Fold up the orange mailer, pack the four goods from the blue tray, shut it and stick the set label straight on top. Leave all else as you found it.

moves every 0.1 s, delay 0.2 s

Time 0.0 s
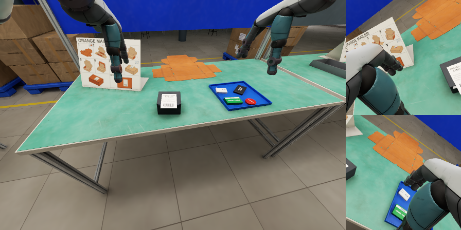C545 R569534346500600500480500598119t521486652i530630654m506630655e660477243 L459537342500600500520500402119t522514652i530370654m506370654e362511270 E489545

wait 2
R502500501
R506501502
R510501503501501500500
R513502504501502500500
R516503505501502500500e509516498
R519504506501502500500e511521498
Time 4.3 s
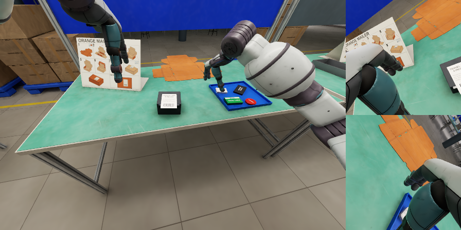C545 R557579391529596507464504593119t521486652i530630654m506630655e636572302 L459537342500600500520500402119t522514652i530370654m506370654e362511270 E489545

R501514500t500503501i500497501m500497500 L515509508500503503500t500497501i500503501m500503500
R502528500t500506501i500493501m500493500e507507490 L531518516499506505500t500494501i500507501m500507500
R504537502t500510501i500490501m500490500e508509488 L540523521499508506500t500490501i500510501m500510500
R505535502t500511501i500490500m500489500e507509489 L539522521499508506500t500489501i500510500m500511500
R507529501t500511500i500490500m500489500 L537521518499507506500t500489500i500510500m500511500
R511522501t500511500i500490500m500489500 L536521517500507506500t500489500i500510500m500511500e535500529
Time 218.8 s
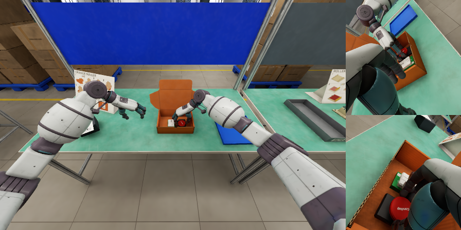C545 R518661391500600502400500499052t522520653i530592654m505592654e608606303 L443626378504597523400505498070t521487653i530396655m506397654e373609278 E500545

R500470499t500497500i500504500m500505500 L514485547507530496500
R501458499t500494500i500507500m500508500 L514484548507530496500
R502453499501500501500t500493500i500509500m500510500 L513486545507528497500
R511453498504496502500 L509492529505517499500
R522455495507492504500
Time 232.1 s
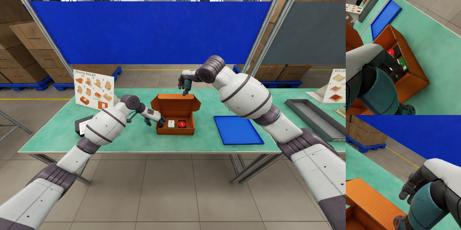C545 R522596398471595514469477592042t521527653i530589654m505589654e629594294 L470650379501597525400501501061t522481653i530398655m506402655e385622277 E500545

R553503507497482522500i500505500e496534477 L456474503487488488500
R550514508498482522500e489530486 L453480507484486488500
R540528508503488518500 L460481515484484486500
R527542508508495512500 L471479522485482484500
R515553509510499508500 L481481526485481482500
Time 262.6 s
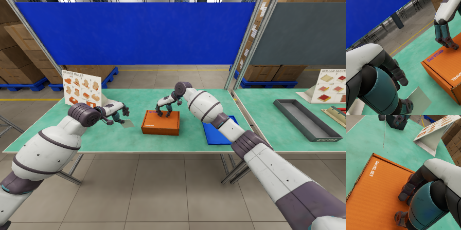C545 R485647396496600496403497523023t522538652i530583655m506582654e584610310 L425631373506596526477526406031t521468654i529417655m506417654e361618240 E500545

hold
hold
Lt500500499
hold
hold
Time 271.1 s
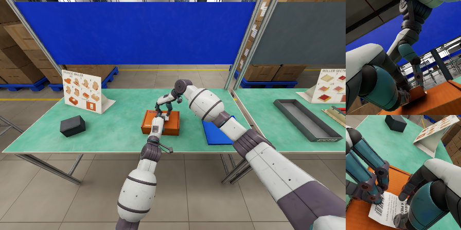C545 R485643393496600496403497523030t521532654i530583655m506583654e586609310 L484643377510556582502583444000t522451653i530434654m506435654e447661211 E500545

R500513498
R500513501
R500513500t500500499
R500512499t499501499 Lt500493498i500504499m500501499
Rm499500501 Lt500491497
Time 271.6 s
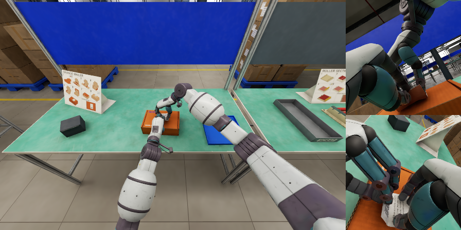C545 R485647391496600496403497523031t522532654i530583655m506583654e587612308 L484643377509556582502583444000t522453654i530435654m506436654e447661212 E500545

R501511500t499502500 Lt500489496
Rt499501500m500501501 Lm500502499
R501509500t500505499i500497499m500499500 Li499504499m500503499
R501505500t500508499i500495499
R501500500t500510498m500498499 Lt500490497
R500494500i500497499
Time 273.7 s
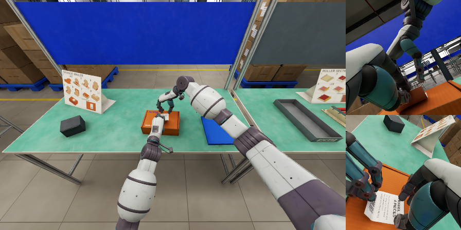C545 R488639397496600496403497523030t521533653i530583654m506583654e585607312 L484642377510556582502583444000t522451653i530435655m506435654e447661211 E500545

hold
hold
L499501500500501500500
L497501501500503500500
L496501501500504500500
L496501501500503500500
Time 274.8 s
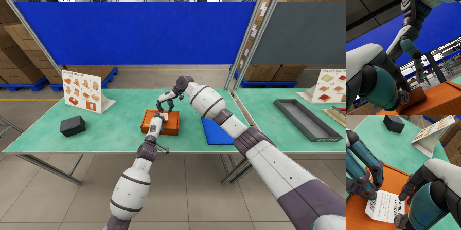C545 R488639397496600496403497523030t521533653i530583654m506583654e585607312 L483643377516556582498583444000t522451653i530435655m506436654e433660214 E500545

hold
hold
R511501495500501500500
R521502490500502500500
R526504487500502500500
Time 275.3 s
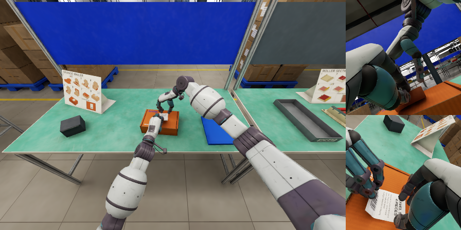C545 R488639397496600496403497523030t521533653i530583654m506583654e587607311 L482643377518556581497583444000t522451653i530435655m506436654e430659215 E500545

R524504488500502500500
R521509490e521503488
R516512493
R509513496
R503513498
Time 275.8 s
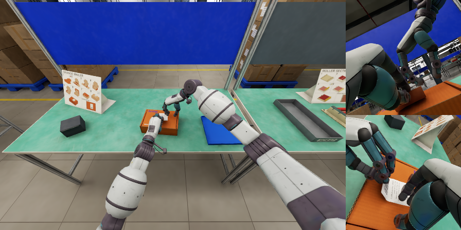C545 R500642391496600496404497526030t521533653i530583654m506583654e599610304 L482643377518556581497583444000t522451653i530435655m506436654e430659215 E500545

R500511500
R499510500
R500507500
R500504500m500501501
L499500501
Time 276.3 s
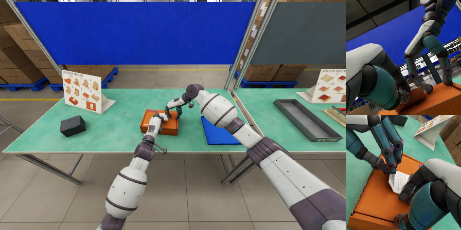C545 R501647390496600496404497526029t521533653i530583654m506582653e599612303 L482643377518556581497583444000t522451653i530435655m506436654e430659215 E500545

Rm500502501 L498500501
Rm500503502 L498500501
L497500501
L496500501
R501504500m500503502 L495501501
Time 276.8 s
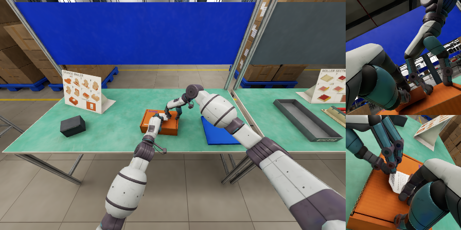C545 R501648390496600496404497526029t521533653i530583654m506582653e599612303 L482643377518556581497583444000t522451653i530435655m506436654e429659215 E500545

L496501502
L496500502
Lt497492496i500506497m500502499
hold
L498501501
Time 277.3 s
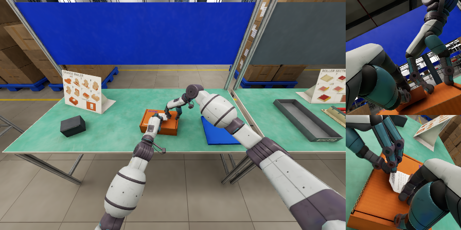C545 R501647390495600497404496526029t521534653i530583654m506583654e599612303 L481643378518556581497583444000t523451653i530435655m506436654e428659216 E500545

Rt500499501
Rm499503502 Lt499494499i500503500m500501500
Rt500499500
hold
L500501502m501502499
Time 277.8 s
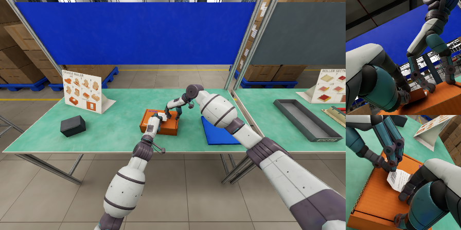C545 R501647390495600497404496526029t521534653i530583654m506583654e599612303 L480643378518556581497583444000t521451653i530436654m506435654e428659216 E500545

L501502504
L501502504
Rm500503502 L500502503
L500501502
Rt500498501
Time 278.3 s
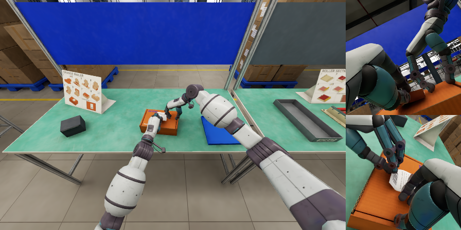C545 R501647390495600497404496526029t521533653i530583654m505583654e599612303 L480644379518556581497583444000t521451653i530435655m506435654e429659216 E500545

hold
hold
R501496501
R503487501499501500500 L500500501e494499502
R512480505m500501500 L500494501e491498505
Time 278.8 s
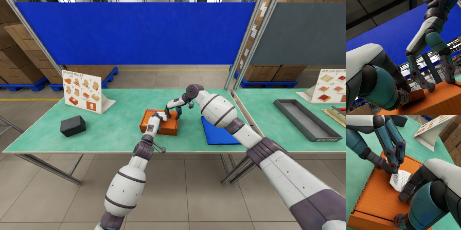C545 R501647390496600496404497526029t521533653i530583654m506583655e599612303 L480644379518556581497583444000t521451653i530435655m506435654e429659216 E500545

R521477509t500500499m500498498 L500488501e492498507
R526478511t500501499 L500485501
R526481511m500498499 L501483501
R516489507 L502482502500499500500
L503479503500498500500
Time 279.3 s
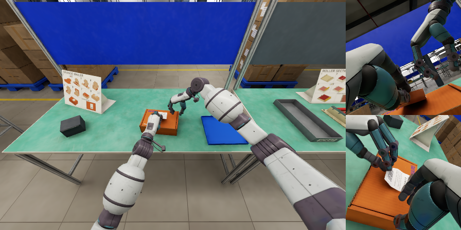C545 R511636394495600496404497527031t521532653i530583654m506584654e604606304 L480639380518556581497583444000t521451653i530436655m506435654e424658220 E500545

L503479503500498500500
L502480502500498500500
L501488501
hold
L500500500
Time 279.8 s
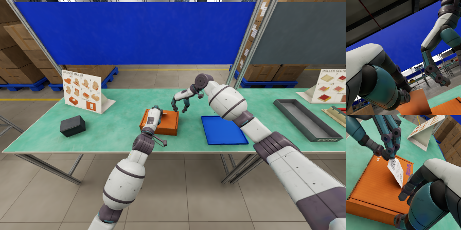C545 R513634395495600496404497527030t521533653i530583654m506583655e604605305 L482628381515556582498583444000t521451653i530435655m506435654e425658225 E500545

hold
L500500501t500494498
L499500507500503496500
L499499513499506492500
L497500516499507491500
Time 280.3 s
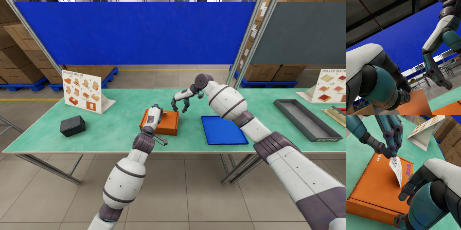C545 R513635395495600496404497527030t521533653i530583654m506583655e604605305 L482627381516555582499583444000t521451653i530435655m506435654e424658226 E500545

L497502515499506492500
L498507508499504495500
R498500500 L500509500
R484499503 L500512493
R468498507 L500512490
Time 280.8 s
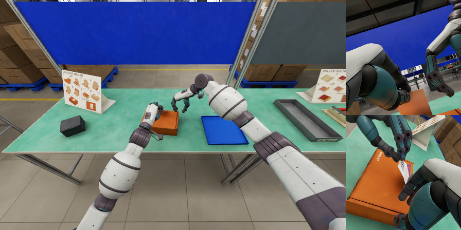C545 R513635395496600496404497527030t521533653i530583654m506583655e604605304 L481629387531554578504582442000t521451653i530435655m506435654e417655231 E500545

R458497509 L498512490
R458498509 L498513490
R463502506 L499513490
R470508502 L500513490
R476513500 L500513490t501494498
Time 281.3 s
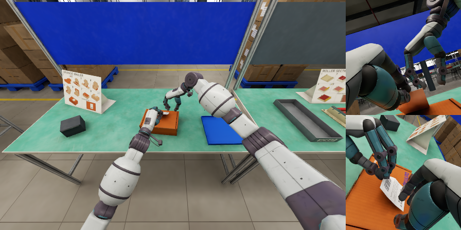C545 R495634399496600495404497527030t521533653i530583654m506583655e590605312 L481635382531554579504582443000t521451653i530435655m506435654e420657223 E500545

R479513499 L499512491
R487509499 L499508495
hold
hold
R501501500500501500500
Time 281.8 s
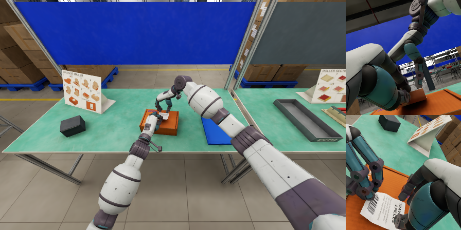C545 R485639399496600496404497527030t521533653i530583654m506583655e583606313 L481641378531554579504582443000t522451653i530435655m506435654e422658218 E500545

hold
hold
hold
hold
R500509498 L500502500
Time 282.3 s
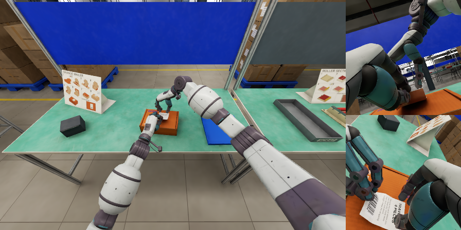C545 R485639399496600496404497528030t521533653i530583654m506583655e583607313 L481641378531554578504582443000t522451653i530435655m506435654e422658218 E500545

R500517497500499500500 L500503500
R500518498 L500504500
R500512500 L500503500
R500510500
R500510499
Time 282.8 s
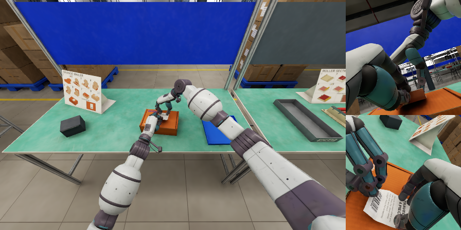C545 R485645398496600496404497527030t521533653i530583654m506583655e583609311 L481642378531554578504582443000t522451653i530435655m506435654e422658217 E500545

R500507500
R500506500
Rt500500501
hold
hold
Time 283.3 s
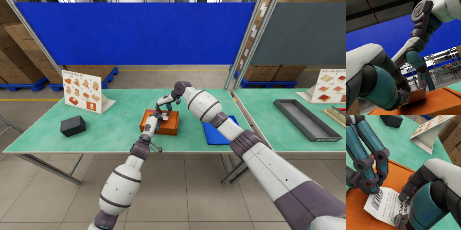C545 R484647399496600496404497527030t521532653i530583654m506583654e582610311 L481642378531554579503582443000t522451653i530435655m506435654e423658217 E500545

hold
R500506500
Rm501500500 L499500502
hold
hold
hold
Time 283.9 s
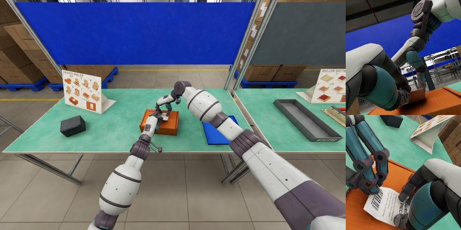C545 R484647399496600496404497527029t521533653i530583654m506583654e582610311 L480642379531554579503582443000t522451653i530435655m506435654e422658218 E500545

Rt500499500 L499501501t501497499i500502499m500501499
L499502501t499500500i500501500m500501500
Rm499501500 L500502502t500501500i500499500m500499500
L500502502i500499500
Rm499501501 Lt500501500i500498500m500498500
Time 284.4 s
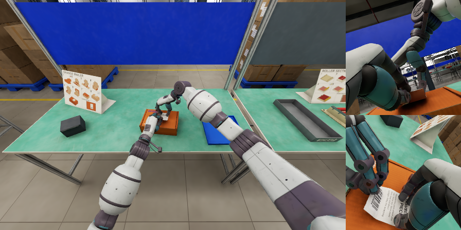C545 R484647399496600496404497527030t521533653i530583654m506583654e582610311 L480643379531554578503582443000t522452653i530435655m506434654e422658218 E500545

L500502501t500502500i500498500m500498500
L500502501t499506500i500494500m500495500
L500502501t499511500i500490500m500491500
Lt499511500
Lt499510500
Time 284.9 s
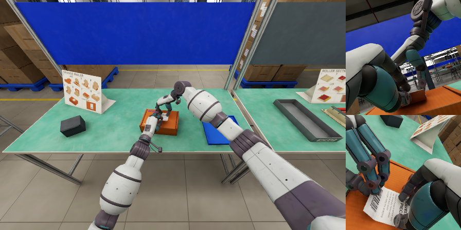C545 R484647399496600496404497527030t521533653i530583654m505583654e582610311 L480644379531554579504582443007t522457653i530430655m506429654e423658217 E500545

Lt499507500
Rm500501501 Lt499504500
R500504500e503499500 Lt500501500
R500497500 L500501502t500499500
R501490499 Lt500498500
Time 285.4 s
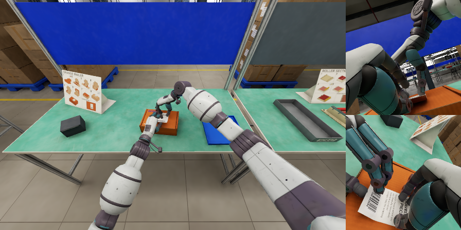C545 R484647398496600496404497527030t521533653i530583654m505583655e583609311 L480644379531554578503582443023t521467653i530424655m506424654e423658217 E500545

R500487495 Lt500497500
R499491489m500500499 Lt500497500
R498499485
R498503486 Lt499498500
R499508492
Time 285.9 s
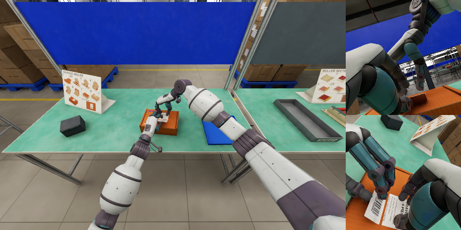C545 R484643394496600496404497527031t521532653i530583654m505584655e586609310 L480644379531554578503582443019t521463653i530424655m506424654e423658217 E500545

R500513497 Lt500498500
R500514500
R500513500 Lm499500500
R500509500t500501500
hold
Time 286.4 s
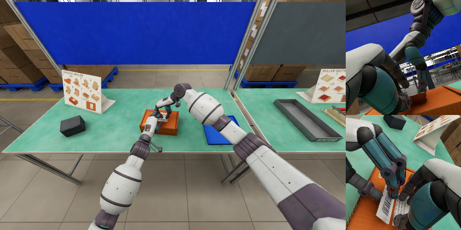C545 R484647392496600496404497527031t522532653i530583654m505584654e586612308 L480644379531554579503582443017t521461653i530424655m506424654e423658218 E500545

Lt500499500
hold
hold
Rm501500501 L499499499
L499499496
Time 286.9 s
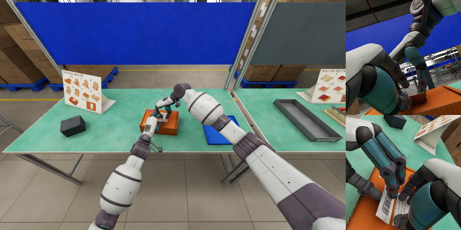C545 R484647392496600496404498527030t521532653i530583654m505584654e586611309 L480644379531554579503582443017t521461653i530424655m505424654e423658218 E500545

L499498494t500499500
Rm500500501 L499497493
L499499494
Rt499502500 L499500496t500499500
L499500496
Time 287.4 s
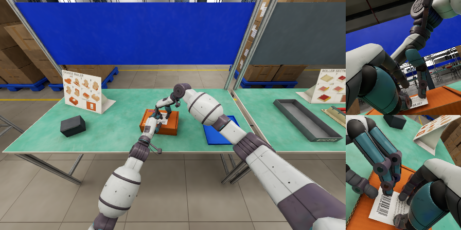C545 R484647393496600496404497527030t521532653i530583654m506583654e586612309 L480643376531554579503582443017t521461653i530424655m505424654e423658215 E500545

L499500496
L500500497
L500500500
Rm500501500
hold
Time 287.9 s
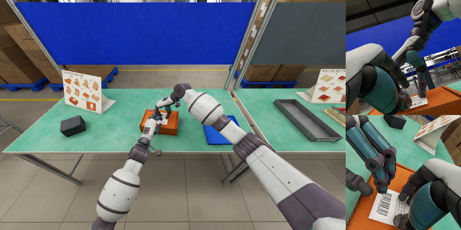C545 R484647392496600496404497527030t521532653i530583654m506583655e586612309 L480643374531554579503582443016t521460653i530424655m505424654e422658213 E500545

Rt499502499
hold
L495496494t500503500i500497500m500497500
L486487481t500507500i500494500m500493500
Rt499503500m499501501 L477482478497501502500t500510500i500490500m500490500
L470485488492502506500t500511500i500489500m500489500e434478507
L467488498488504509500t500511500i500488500m500489500e426470522
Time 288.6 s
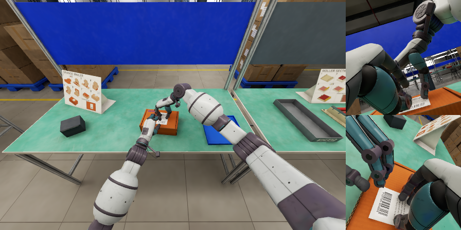C545 R484647392496600496404497527030t521532653i530583654m506583654e586612309 L476639368531554578503581442024t521464653i530420655m505420654e413655208 E500545

R500503502t500502500 L464490503486505512500t500512500i500489500m500489500e426463530
R500493502m500501501 L460489505483505514500t500512500i500489500m500489500e428457534
R500486498t500502500 L455489507482505514500t500512500i500489500m500489500e436455535
R499485487t501499500 L452488508482505513500t500512500i500489500m500489500e443452534
R498494476m501499499 L449491509482504511500t500512500i500488500m500488500e446446532
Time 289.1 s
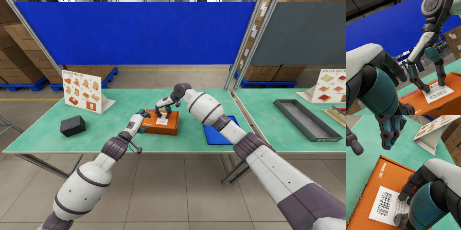C545 R484645392496600496404497527029t521534653i530583654m505584655e587610309 L456633366522577560484564425058t521481653i530403655m505402654e376636223 E500545

R498500473 L448493512484503508500t500512500i499489500m501488500e451444528
R498505477t500499500 L447496516485501505500t500512500i499489500m501488500
R499512487 L447499517486500504500t500511500i500489500m500489500
R499511498 L446497518487500504500t500511500i500489500m500489500
R500513500 L446499516487500504500t501511499i500489499m500489500
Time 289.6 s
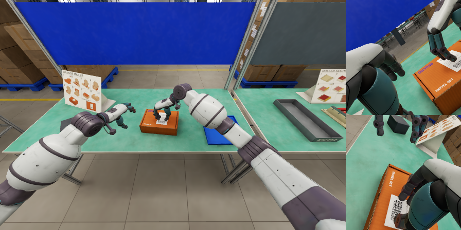C545 R483644381496600496404497527029t522533653i530583654m506583654e591614304 L427630372511594533472535411094t521500654i530385655m506384655e352608237 E500545

R500512499 L446501513488502504500t501511498i500490498m500489499
R500507500 L446502510493507505500t501510496i500490496m500489497
R500504500 L445504507498511505500t500512494i500489494m500489495
L445506505499513504500t500512493i500490493m500489493
R500500500m499501501 L445507504499513504500t499512493m500488493
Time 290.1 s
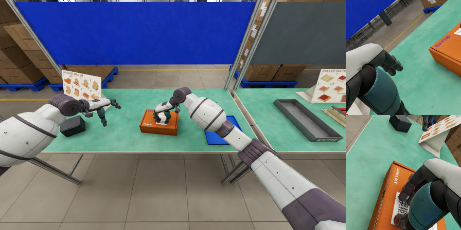C545 R483647381496600496404497527029t522533653i530583654m506583654e591615303 L398630378504599515463516409119t522517651i530369653m506367653e343591241 E500545

R500490500t500499501 L445507504499513504500t501512493i500487490m500488492
R499480495 L445506503499513504500t499510494i500488491m500490493
R497474481 L444505502499513505500t500507495
R495480469503498499500 L445507501499513505500t499503498
R492492468509492498500 L445507502499513505500t500500499
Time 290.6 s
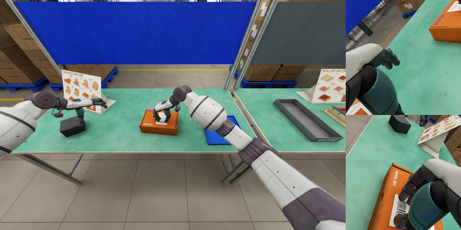C545 R483642379496600496404497527031t521532654i530583654m505584655e593614303 L367633379501599513441511420119t522534641i530352642m506350642e341586242 E500545

R491502471515488497500 L445507502499512505500
R490508473517487497500 L445508503499512505500
R489509473517486497500 L445507503498513506500
R490510472517486497500 L445507503498513506500
R492508477514488497500 L454506503499510505500
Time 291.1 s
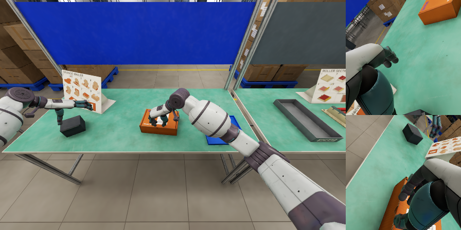C545 R478640364499598519400497509031t521532654i530583654m505584655e598617298 L337637380497599513423506437119t520534640i530350640m506349641e346587255 E500545

R495505487507494499500 L476504501499505504500
hold
L500500500499500502500
hold
hold
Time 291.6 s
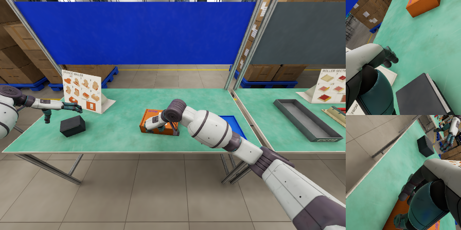C545 R475642357498594534400499496031t521532654i530583654m505584655e600619295 L322638381493599512415501447119t520534640i530350640m506349641e349584265 E500545

hold
hold
L500501499
hold
hold
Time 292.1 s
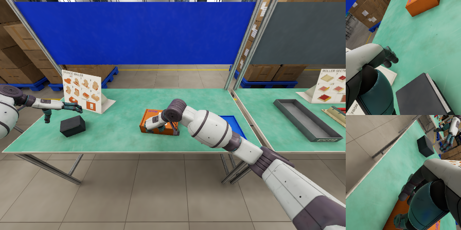C545 R475642357498594534400499496031t521532654i530583654m505584655e600619295 L322639381493599512415500447119t520534640i530350640m506349641e349584265 E500545

hold
R500515502t500499499i500502500m501501499 L499507500t502497501i500503502m500503502
R500528504t500495499i500506500m501505499 L499513499t502495502i500505504m500506504
R501534506t500492500i500509500m500508500 L499517499t501495503i500505504
R501529509t500489500i500511500m500511500 L499515500t500499501i501500500m500501500
R501524511t500488500i500511500m500511500 L499516500t500493503i500503501m500501500
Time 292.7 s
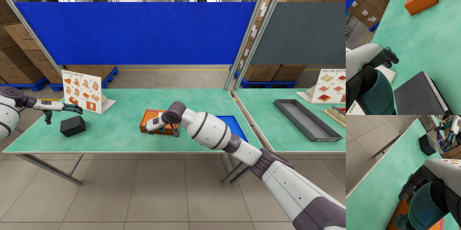C545 R475650358498594534400499496036t521530653i530586654m506586654e600622293 L321642380493599512415500447119t522529642i530353642m506353643e349586265 E500545

R501518514t500488500i500511500m500511500 L499516500t501500500i500501501m500501501
R502513521t500488500i500511500m500511500 L499515499t500499500i500502501m500500501
R502509529500499500500 L498516499t500491504i500508504m500504502
R502504535500498499500m500505500 L498516499t500501500i500500501m500500501
R502501539501498500500t499497500 L499515500t500497501i500501501m500502501
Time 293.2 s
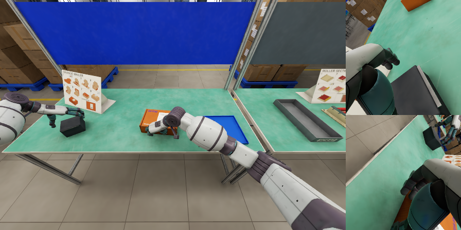C545 R476661366498594534400499496069t522513653i530603655m506603654e597622294 L321650380493599512415500447119t522527643i530356644m506354644e352588266 E500545

R502500539501498500500t499498500 L500510500t500506498i500496499m500499501
R502500538500498500500
R503499538500498500500
R502500538500498500500
R502500539501498500500
